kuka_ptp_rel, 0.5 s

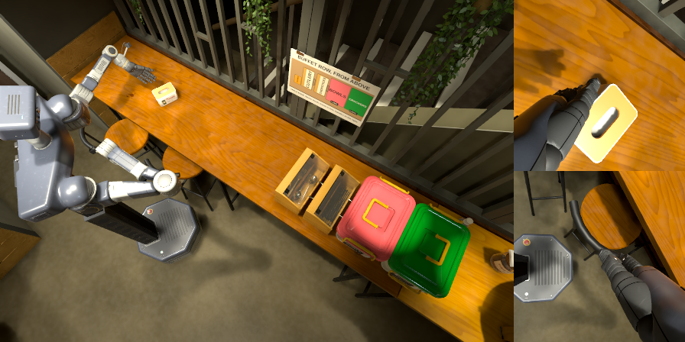R joints 9 88 -84 131 91 -96 70, 169 -49 228, -35 -47 -81, 49 64 -59, 30, tips 55 104 74, 27 143 97, 4 154 101, -18 145 97, -40 123 85. L joints 89 66 -61 47 92 -89 43, 409 582 179, 36 -85 -39, -37 -51 78, 28, tips 55 -104 74, 26 -141 100, 5 -154 102, -18 -144 98, -40 -123 85. Torso joints 826. Base. Camera 572 -796 1391, 14 40 -91, 91 -41 -4

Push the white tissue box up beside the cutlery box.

R: PTP_REL {A1 0.02, A2 0.02, A3 0.03, A4 0.26, A5 0.01, A6 0.01, A7 0.23}
R: GRIP(29.3)
L: PTP_REL {A1 -4.68, A2 -6.39, A3 -0.09, A4 -2.07, A5 -3.77, A6 9.57, A7 1.35}
L: GRIP(28.6)
